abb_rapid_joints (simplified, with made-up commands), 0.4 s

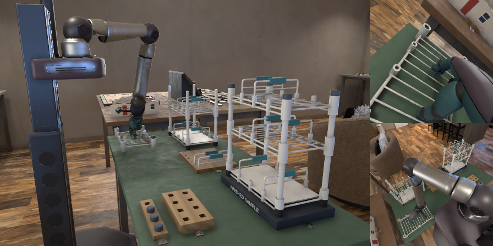R joints -23 89 11 97 -50 -31 -20, 304 298 38, 0 0 -100, -1 100 0, 74, tips 15 2 125, 24 91 126, 6 91 125, -10 40 66, -21 39 59. Torso joints 887. Base. Camera 83 -1282 481, 31 92 -23, 95 -32 -1
MoveAbsJ [-23.5,89.0,10.7,97.5,-49.9,-31.1,-19.8], v10, fine, tool0;
g_MoveTo 73.8;
Set_thumb [14.9,2.4,124.8];
Set_index [23.7,91.0,125.6];
Set_middle [6.4,91.3,125.2];
Set_ring [-10.0,40.1,65.9];
Set_little [-21.1,39.3,59.2];
Set_torso [886.5];
Set_base [0.0,0.0,0.0];

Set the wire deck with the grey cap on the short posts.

MoveAbsJ [-23.6,89.9,10.7,96.6,-49.9,-31.2,-19.8], v20, fine, tool0;
g_MoveTo 72.5;
Set_thumb [15.0,2.5,124.8];
Set_index [23.7,90.0,125.6];
Set_middle [6.4,88.8,125.1];
Set_ring [-10.1,40.2,66.5];
Set_little [-21.5,39.3,58.6];
Set_base [-0.1,-0.1,0.0];
